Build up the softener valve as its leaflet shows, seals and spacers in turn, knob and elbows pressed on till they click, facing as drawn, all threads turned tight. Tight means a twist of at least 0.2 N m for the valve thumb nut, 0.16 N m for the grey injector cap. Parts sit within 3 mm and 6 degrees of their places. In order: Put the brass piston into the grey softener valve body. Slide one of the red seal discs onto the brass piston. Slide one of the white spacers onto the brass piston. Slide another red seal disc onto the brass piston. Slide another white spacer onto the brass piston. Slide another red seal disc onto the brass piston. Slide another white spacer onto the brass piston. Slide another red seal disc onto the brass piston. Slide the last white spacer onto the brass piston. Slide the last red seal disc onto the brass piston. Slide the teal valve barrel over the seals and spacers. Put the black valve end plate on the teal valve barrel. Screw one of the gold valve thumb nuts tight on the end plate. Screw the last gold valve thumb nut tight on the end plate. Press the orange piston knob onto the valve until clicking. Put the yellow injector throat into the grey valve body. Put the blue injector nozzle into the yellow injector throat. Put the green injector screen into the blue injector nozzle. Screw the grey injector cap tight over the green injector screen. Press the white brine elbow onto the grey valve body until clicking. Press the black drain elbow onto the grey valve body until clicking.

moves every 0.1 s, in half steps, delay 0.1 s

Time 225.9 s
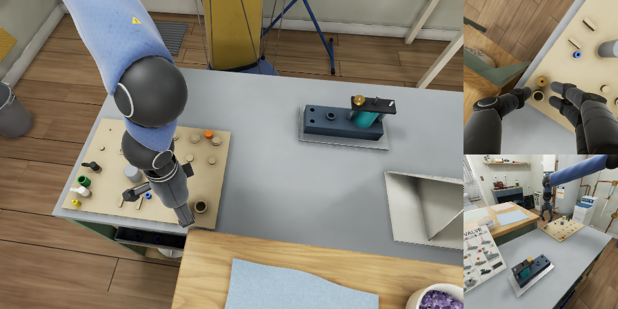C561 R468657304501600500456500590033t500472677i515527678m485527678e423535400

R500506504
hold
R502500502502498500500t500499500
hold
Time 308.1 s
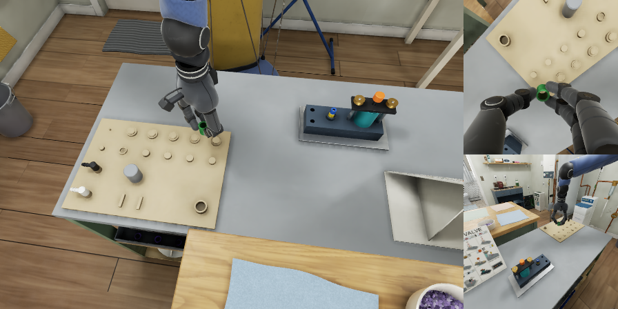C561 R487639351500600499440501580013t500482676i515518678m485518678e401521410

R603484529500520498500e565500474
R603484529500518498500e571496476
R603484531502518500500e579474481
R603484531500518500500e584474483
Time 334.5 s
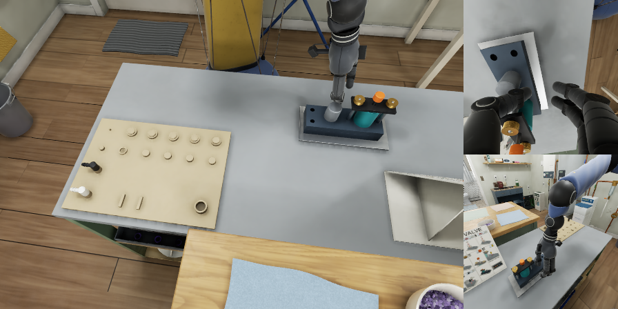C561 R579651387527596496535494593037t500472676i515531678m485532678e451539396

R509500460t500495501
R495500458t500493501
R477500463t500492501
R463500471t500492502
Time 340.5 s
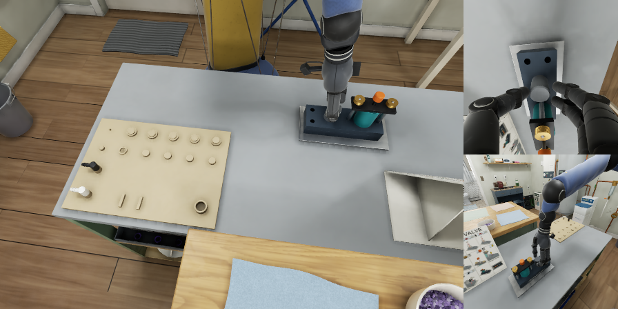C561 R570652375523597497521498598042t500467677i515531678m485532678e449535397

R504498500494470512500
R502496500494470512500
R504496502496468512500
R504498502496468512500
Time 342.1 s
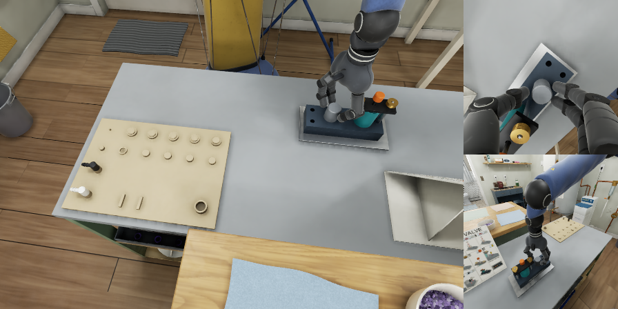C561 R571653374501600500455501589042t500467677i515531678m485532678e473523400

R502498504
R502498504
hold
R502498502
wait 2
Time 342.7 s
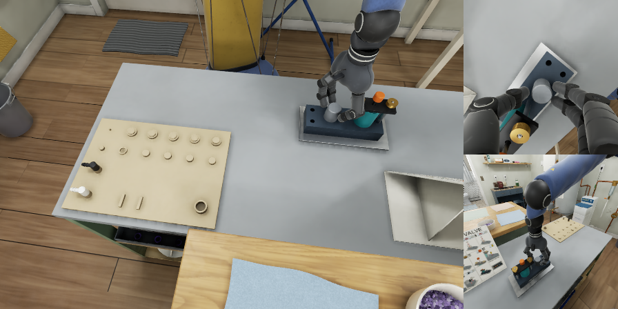C561 R571653374501600500455501589042t500467677i515531678m485532678e473523400

Rt500505500i500495500m500494500
hold
Rt500505500i500495500m500494500
Rt500505500i500495500m500494500
Rt500501500i500499500m500499500
Rt500506498i500495499m500494498
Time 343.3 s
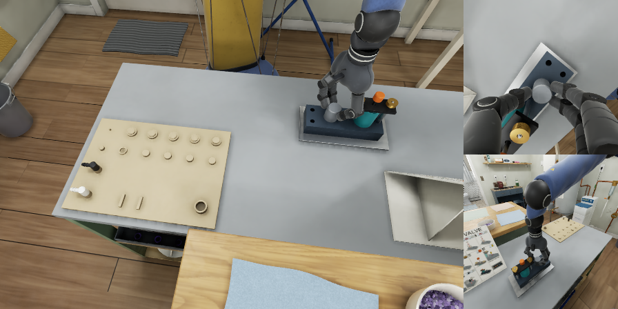C561 R571653374501600500455501589031t500473677i515527678m485526678e473523400

Rt500513495i500490497m500490496
Rt500518493i500486495m500486495
R502498502500516500500
R500496502500546500500m500486496
R500496504500566500500i500487496e496524494
R500496504500572500500
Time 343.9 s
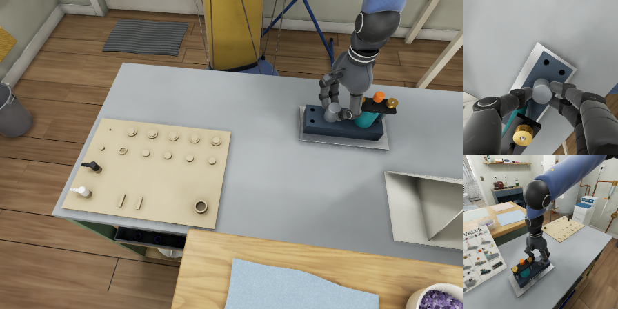C561 R571653374501600500476500597028t500474676i515525677m485524678e472526399

R500496504500574500500m500487496
R500496504500574500500
R502496502500560500500
R504496502500536500500i500491497
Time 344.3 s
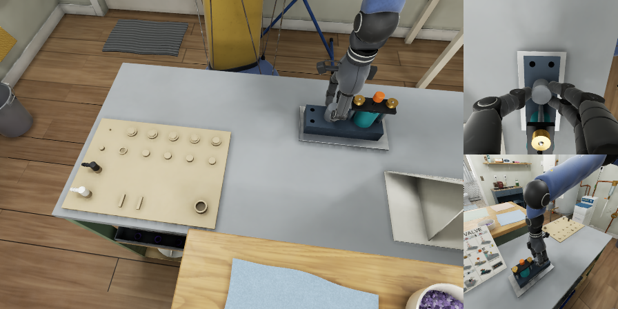C561 R570653374501600500529500596028t500474676i515522677m485525678e469532398

R506496502500516500500m500484495
hold
Ri500494498m500483495
hold
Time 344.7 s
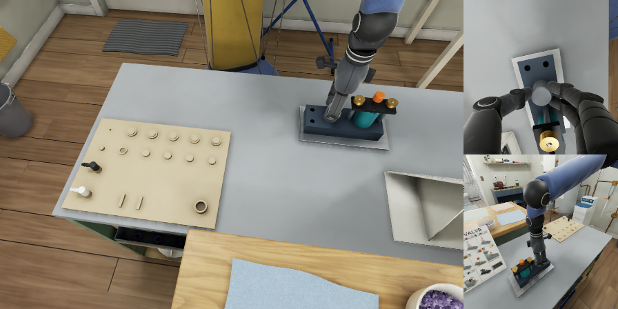C561 R570653374500600500538500592027t500474676i515521677m485526678e469533398

hold
R508496500498500500500t500509498i500497499m500491498
R508496500498496500500t500499500i500499500m500499500
Rt500498500i500501500m500501500
R508494500500498500500t500497500i500503500m500503500
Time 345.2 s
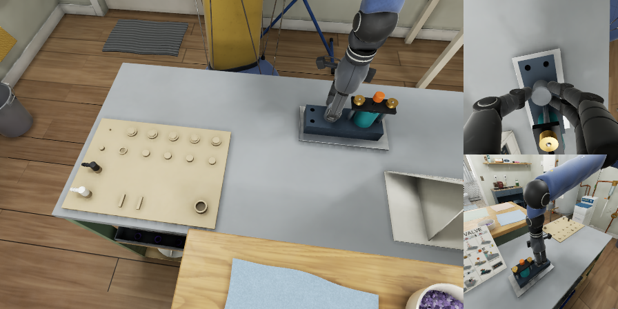C561 R570653374500600500536500593029t500472676i515522677m485527678e470532398

R506488500t500497500i500504500m500504500e506492502
R504476502t500495500i500507500m500505500
R502454502t500495500i500508500
R498438502t500497500e500450510
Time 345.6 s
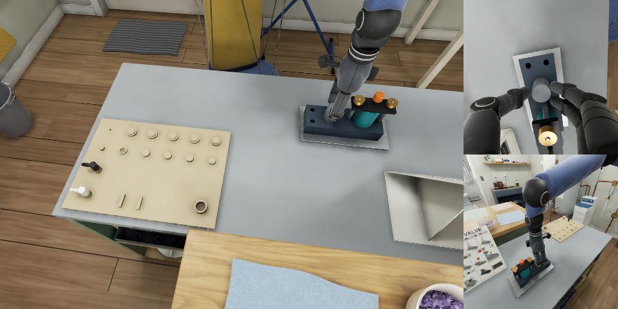C561 R571650374500600500536500593039t500468676i515528678m485531679e470529398

R486428498i500503500e492430514
R472424495500500500500e474436513
R450438486500500498500
R427460478502500498500
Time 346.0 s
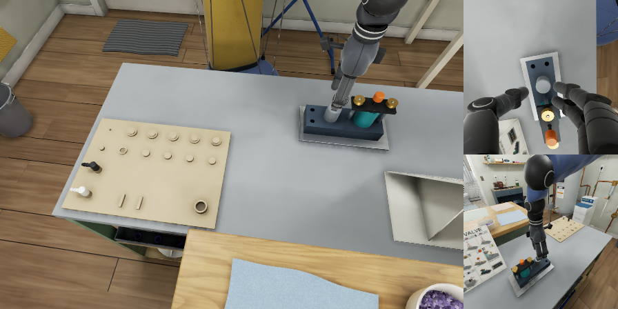C561 R566635373501600499536501593044t500466676i515533678m485533678e462515401

R411482471502500498500
R403498469502500498500e412504501
R401506469502500496500e412508503
R401506471e408508507
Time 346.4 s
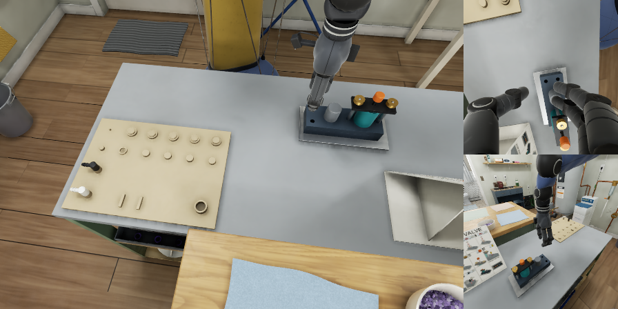C561 R546632366503600500536499593044t500466676i515533678m485533678e442514401

R397506469500500498500e410512509
R397506469500500498500e410510513
R399506469502498496500e416512515
R399506469e420514517
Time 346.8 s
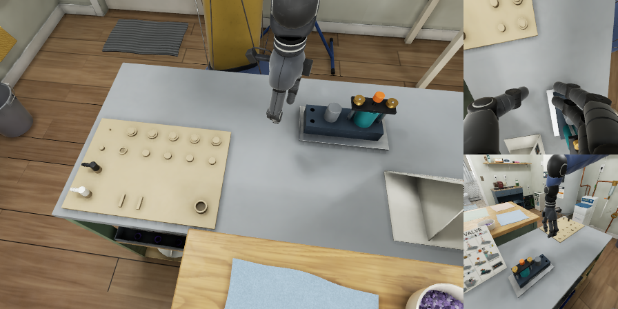C561 R523634358506600501535497594044t500466676i515533678m485533678e422516404

R399508467500500498500e418526517
R399508469500500498500e422532517
R397508469500500498500e427524520
R399506469500500496500e435516522
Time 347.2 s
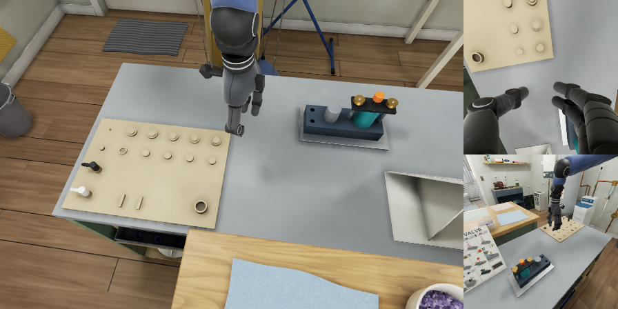C561 R501637350509600502535495594044t500466676i515533678m485533678e404520409

R399504469e437514524
R399506469500500498500e445514522
R399506469500500498500e449514522
R399506469500500498500e453516522
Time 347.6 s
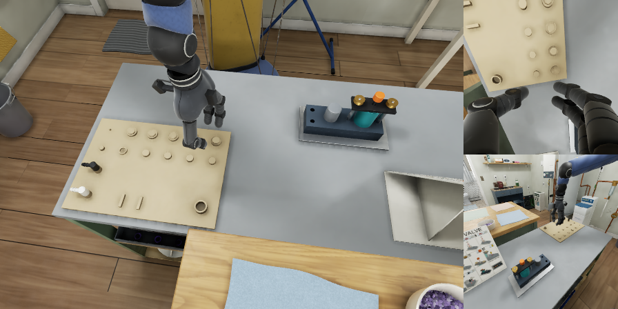C561 R478639343512599502534494594044t500466676i515533678m485533678e390522414

R399508469500500498500e457516521
R399506467500500498500e461516519
R399506469500500498500e465518517
R399506471500500498500e470514515
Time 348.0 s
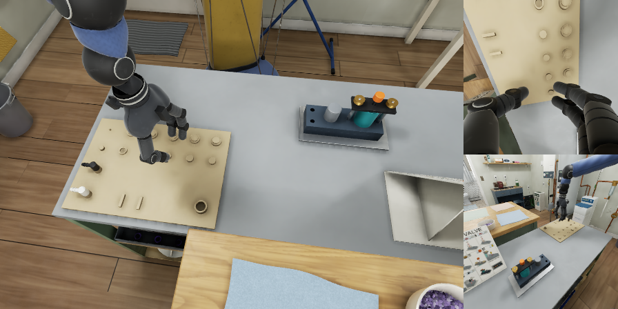C561 R456641335514599503534492594044t500466676i515533678m485533678e381525419

R397506469500500498500e476514513
R399504469500500496500e482514509
R399506469e488516504
R399506469500500498500e496518498
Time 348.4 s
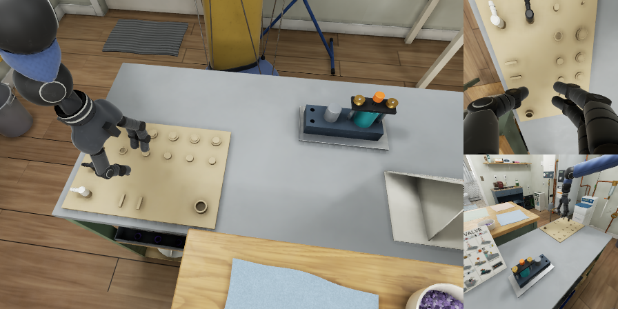C561 R433643327517598504534491594044t500466676i515533678m485533678e375527422

R399506469500500498500e502514496
R401508469500500498500e506522492
R409514473e510536486
R421524477500500500500e517536481
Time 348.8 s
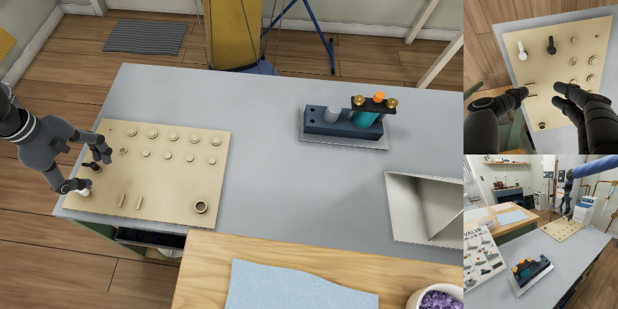C561 R411645320520598505533489594044t500466676i515533678m485533678e375531422

R443532484
R466534491498500500500
R486526496e510538488
R496514502e508538490
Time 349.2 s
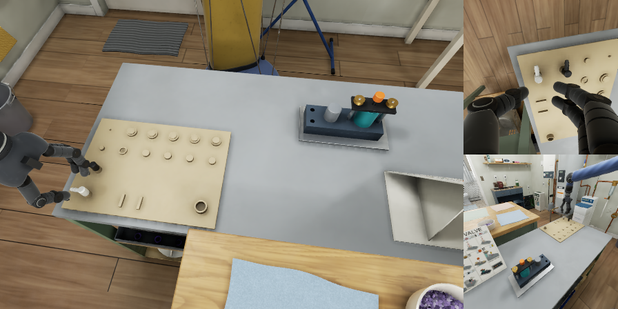C561 R400653316521598505533488594044t500466676i515533678m485533678e376537420

R502506504e508524492
hold
hold
hold
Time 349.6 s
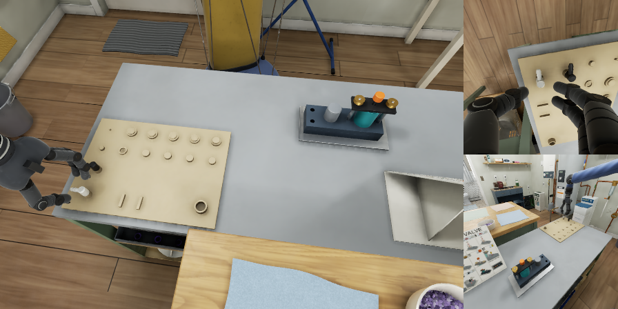C561 R399655316521598504533489594044t500466676i515533678m485533678e375539420

hold
hold
hold
R500496504
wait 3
R502502504t500508500i500492500m500494499
R502508504t500510500i500490500
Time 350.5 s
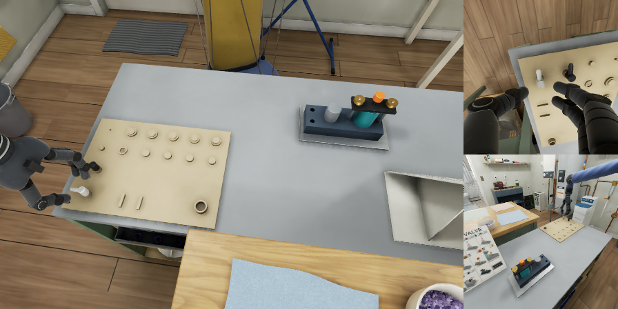C561 R399655316521598504533489594042t500467676i515532678m485532678e375539420

R502512504t500506500
R502514504t500504500m500495500
R502522504t500502500
R500528504m500496500
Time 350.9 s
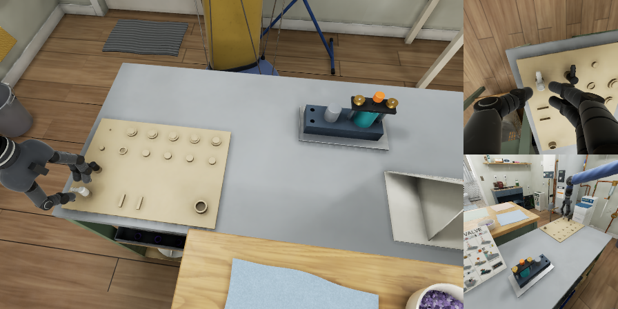C561 R399660316521598504533489594027t500475676i515523678m485525678e376541420

R500526504t500502500i500498500m500499500
R502516502t500507498i500494499m500496499
R502506504t500502500i500499500m500499500
Rt500499501i500501501
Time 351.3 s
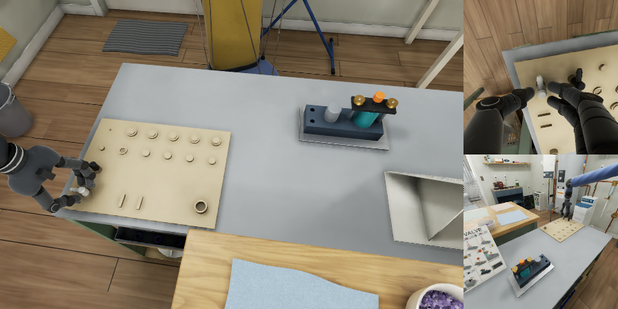C561 R399665316521598504533489594019t500480675i515520677m485522677e376544419

Ri500503501
hold
Rt500499500
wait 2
Rt500505500i500495500m500496501
hold
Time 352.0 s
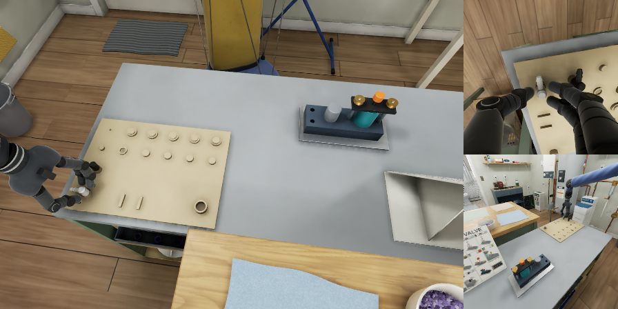C561 R399665316521598504533489594023t500476677i515522678m485523678e376544419

Rt500505500i500495500m500495500
Rt500505500i500495500m500494500
Rt500505500i500495500m500494500
Rt500505500i500495500m500494500
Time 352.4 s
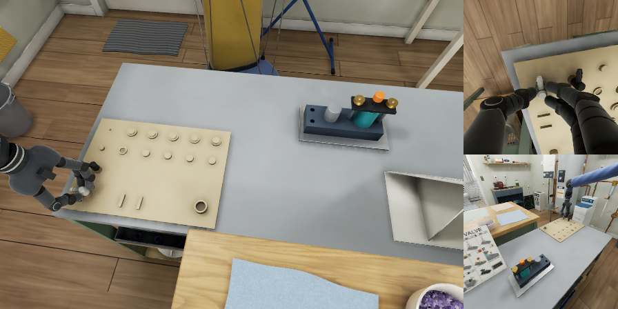C561 R399664316521598504533489594011t500483677i515516678m485517678e376544419

Rt500500499i500494500m500499500
Rt500506497i500496498m500495498
Rt500515493i500490495m500489495
Rt500523490i500486493m500484493
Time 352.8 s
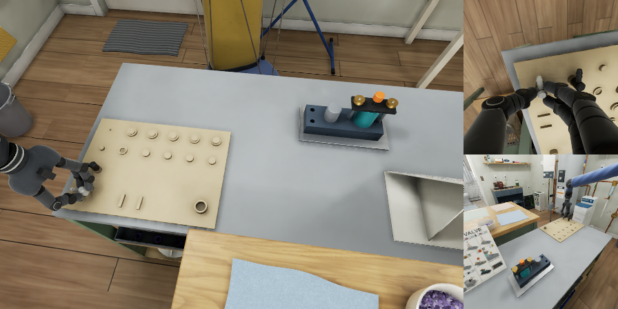C561 R399664316521598504533489594008t500484676i515513678m485514678e376544419

R502494502t500517493i500488495m500488495
R502488502
R502478504i500487494
R502470504
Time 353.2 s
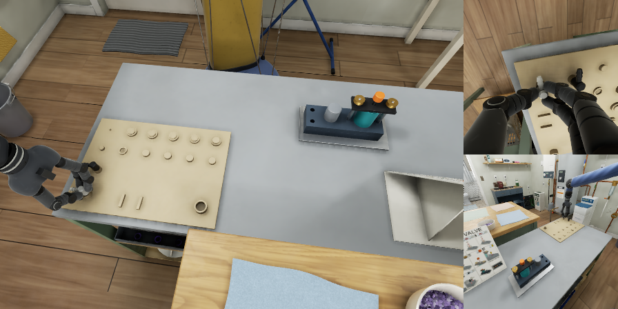C561 R399663316521598504533489594005t500486676i515513678m485513678e375543419

R504460504
R510450506
R524446511
R545446519
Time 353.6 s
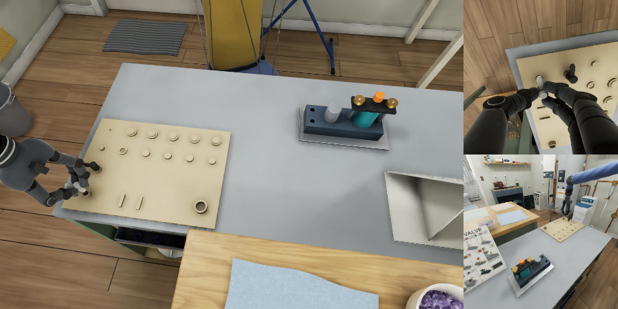C561 R401655317521598504533489594005t500486676i515514678m485513678e374538421

R567452526e502476502
R587466531t500516493i500486494m500488495
R599478533
R601486535t500519491i500484493m500486494
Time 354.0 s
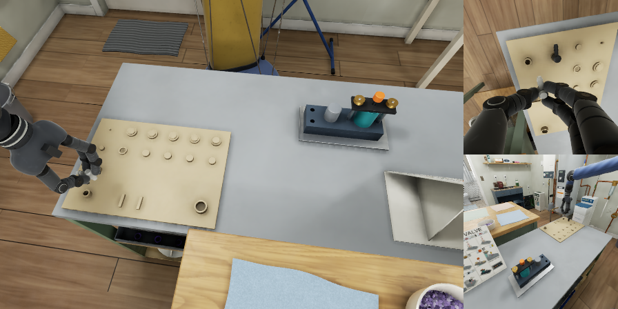C561 R416646322520598504533490594004t500486676i515513678m485513678e372534423

R601490535t500520491i500483493m500485494
R603490537t500521490i500482492m500484493e518500487
R605488537t500521489e522496485
R603488537i500481492m500484493e523500483
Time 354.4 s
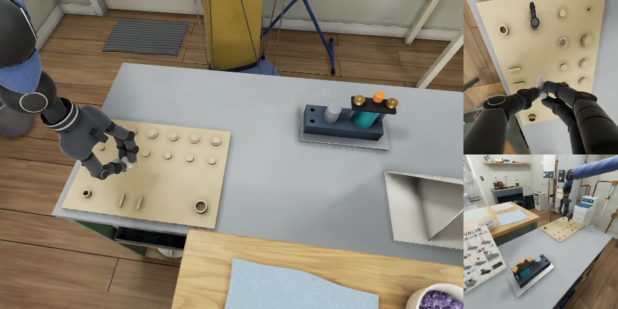C561 R439645330520598504533490594004t500487676i515513678m485512678e374533422

R601490537e525504481
R601490535e529506479
R601488535e531502479
R603488537e537498477
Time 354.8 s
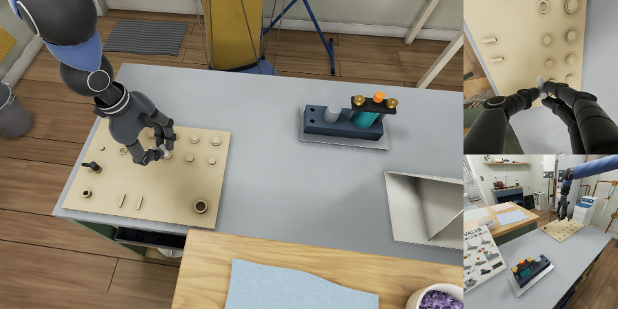C561 R461643337520598504533490594004t500487676i515513678m485512678e380532418

R603488537
R603490537
R601490535
R601490535e547500474
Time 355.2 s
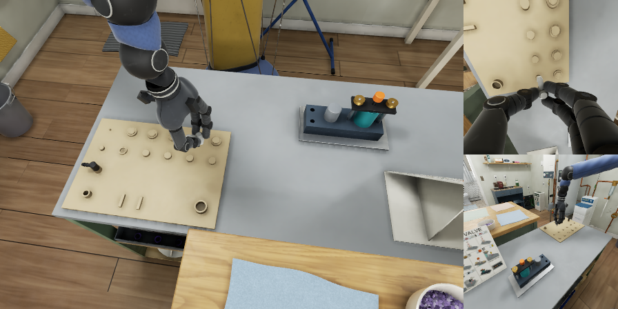C561 R483641345520598504533490594004t500487676i515514678m485512678e389532413

R603488535e551496474
R603488537e553500474
R601490537e555504474
R603490537e561502474
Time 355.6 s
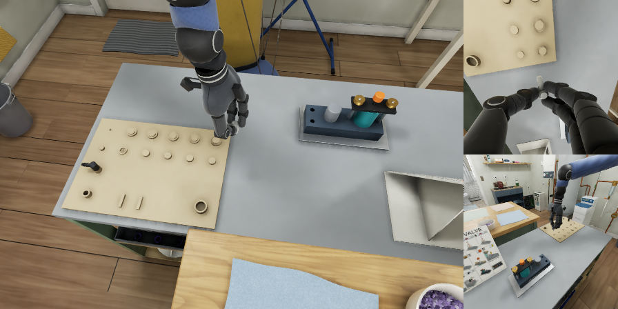C561 R505640353520598504533490594004t500487676i515514678m485512678e401530407

R603488535e567502474
R601490535e567502476
R601490537e567502478
R601490537e569502480
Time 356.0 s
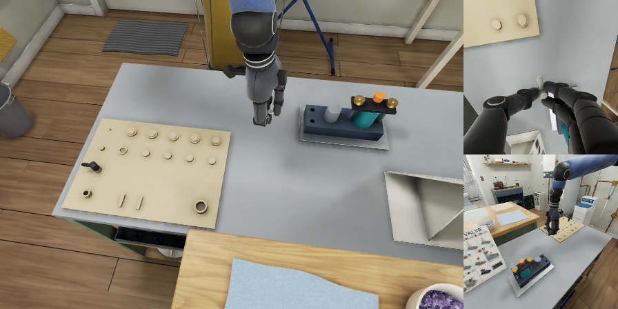C561 R527638360520598504533490594004t500487676i515514678m485512678e417530402

R599494535e569504482
R593504533e571514482
R581516527e562522484
R563532522500502498500e548524488
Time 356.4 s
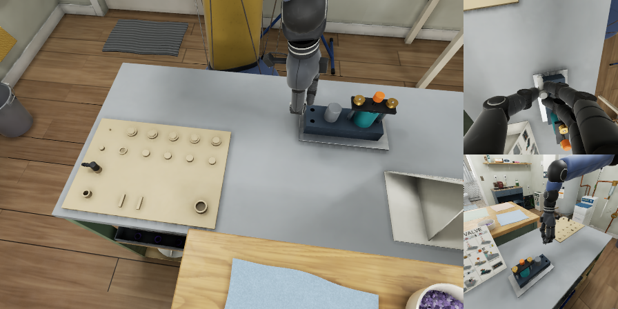C561 R548639368520598504533489594004t500487676i515514678m485512678e433531399

R541544517e534530491
R520544509
R510536504
R504524504
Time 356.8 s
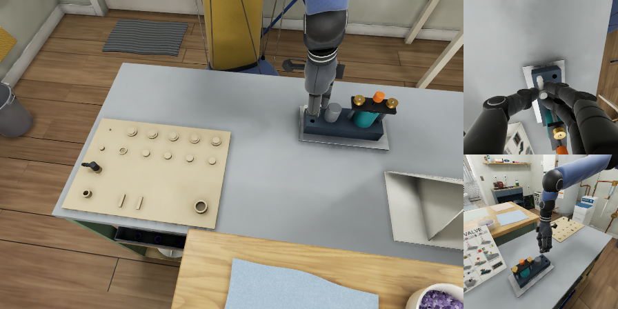C561 R556648370520598504534489593004t500487676i515514678m485512678e438537397

R500512504
hold
hold
hold
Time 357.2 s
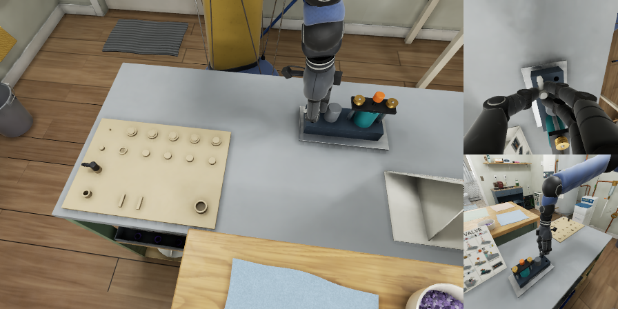C561 R556651370521598504534489594004t500487676i515514678m485512678e438538397

hold
hold
Rt500520490i500480491
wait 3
R502498502
R502498500
hold
hold
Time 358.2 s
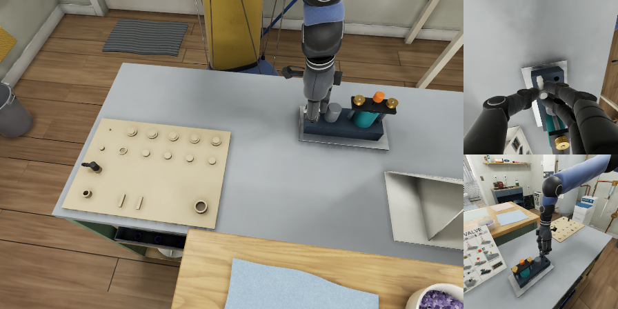C561 R556651370521598504534489593004t500487676i515513678m485512678e438538397

hold
R500502502502502502500
R502506500504504504500
R502508500504506504500
R502510502504506504500
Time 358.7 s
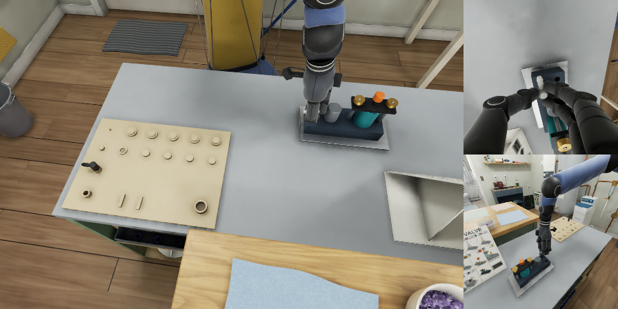C561 R556652369519598506536488593004t500487676i515513678m485512678e440539397

R502512502502504502500
R502512500502502502500
R500514502
R500512502
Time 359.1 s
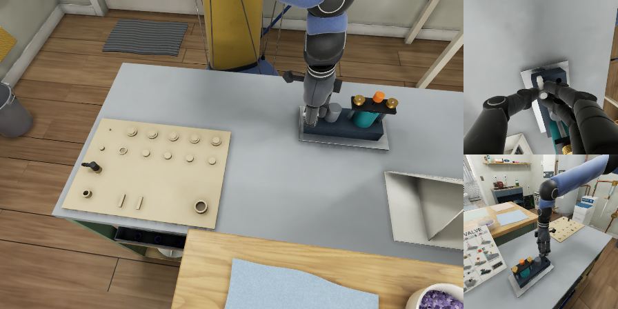C561 R556655369518598508539486591004t500487676i515513678m485512677e442541396

R500512502
hold
hold
hold
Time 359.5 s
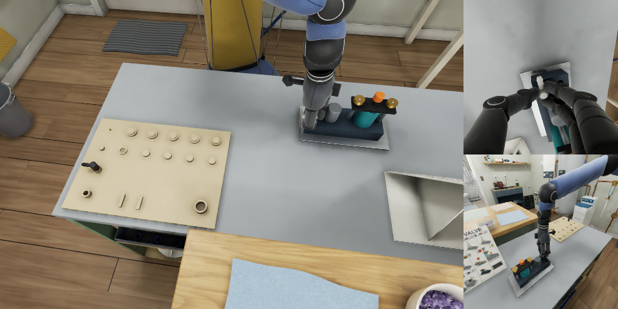C561 R556657369518598508539486591003t500487675i515513678m485512677e442542396

R502500502
R502506502
R502510502
R500512502
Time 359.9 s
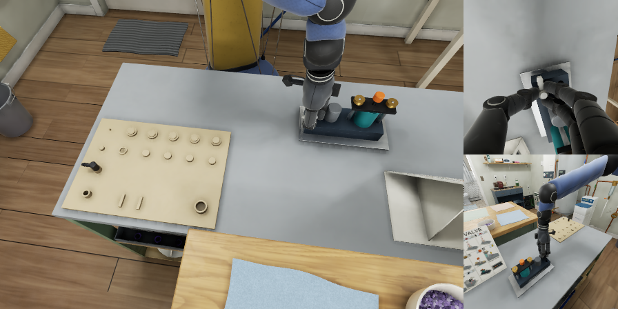C561 R556658369518598508539486591003t500487675i515513678m485512677e442542396

R500518502
R500522502
Rt500521490i500482493m500483493
hold
